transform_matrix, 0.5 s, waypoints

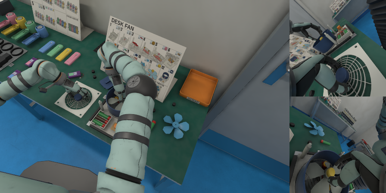R 523 -115 98, 1 0 -100, -87 -49 0, 34, tips 13 16 104, 17 63 105, 3 63 105. L 517 119 17, 0 -1 -100, -8 100 -1, 54, tips 13 -6 104, 18 -72 105, 4 -72 105. Base. Camera 127 -276 738, 54 7 -84, 19 -98 4
right matrix: 0.486 -0.874 0.006 0.523 -0.874 -0.486 -0.005 -0.115 0.007 -0.003 -1.000 0.098; gripper: 0.034; thumb: 0.013 0.016 0.104; index: 0.017 0.063 0.105; middle: 0.003 0.063 0.105
left matrix: -0.997 -0.079 0.005 0.517 -0.079 0.997 -0.005 0.119 -0.004 -0.006 -1.000 0.017; gripper: 0.054; thumb: 0.013 -0.006 0.104; index: 0.018 -0.072 0.105; middle: 0.004 -0.072 0.105
base: 0.000 0.000 0.000

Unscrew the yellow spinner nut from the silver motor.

right matrix: -0.472 -0.882 0.003 0.523 -0.882 0.472 0.002 -0.117 -0.004 -0.002 -1.000 0.098; thumb: 0.012 0.016 0.104; index: 0.018 0.062 0.105; middle: 0.003 0.062 0.105
left matrix: -0.997 -0.077 -0.003 0.517 -0.077 0.997 0.000 0.120 0.003 0.000 -1.000 0.017
